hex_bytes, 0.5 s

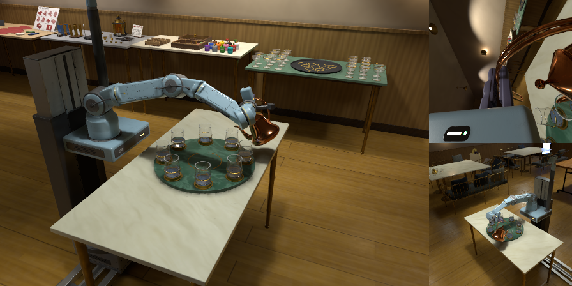R 176 542 1441, 28 -5 96, 32 95 -5, 6. Base. Camera 827, 0 47 88, 100 0 0

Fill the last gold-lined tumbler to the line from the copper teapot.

800800800800800800FFF800800800
